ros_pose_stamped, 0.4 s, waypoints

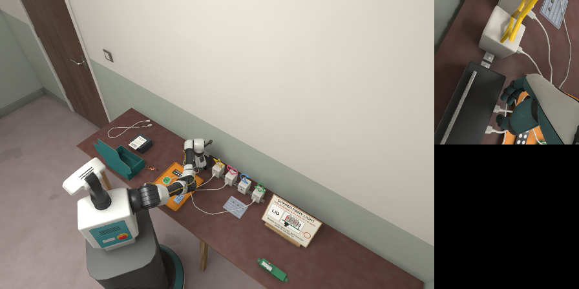R 433 -547 68, 46 27 -85, -81 -26 -52, 27, tips 15 26 124, 24 68 125, 6 67 125, -10 40 66, -21 40 59. Base. Camera -670 -229 1617, 60 -25 -76, -34 -94 4
pose: {position: {x: 0.4335, y: -0.5473, z: 0.0676}, orientation: {x: -0.786, y: 0.554, z: -0.114, w: 0.250}}
gripper: {position: 0.0266}
thumb: {thumb_x: 0.0152, thumb_y: 0.0260, thumb_z: 0.1244}
index: {index_x: 0.0239, index_y: 0.0678, index_z: 0.1252}
middle: {middle_x: 0.0063, middle_y: 0.0674, middle_z: 0.1247}
ring: {ring_x: -0.0097, ring_y: 0.0401, ring_z: 0.0661}
little: {little_x: -0.0211, little_y: 0.0395, little_z: 0.0592}
base: {forward: 0.0000, left: 0.0000, turn_left: 0.000}

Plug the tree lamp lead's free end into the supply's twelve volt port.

pose: {position: {x: 0.4881, y: -0.6012, z: 0.1722}, orientation: {x: -0.829, y: 0.532, z: -0.152, w: 0.079}}
gripper: {position: 0.0267}
thumb: {thumb_x: 0.0151, thumb_y: 0.0258, thumb_z: 0.1242}
index: {index_x: 0.0234, index_y: 0.0666, index_z: 0.1253}
middle: {middle_x: 0.0063, middle_y: 0.0675, middle_z: 0.1248}
ring: {ring_x: -0.0098, ring_y: 0.0400, ring_z: 0.0656}
little: {little_x: -0.0209, little_y: 0.0396, little_z: 0.0592}
base: {forward: 0.0001, left: -0.0001, turn_left: 0.000}
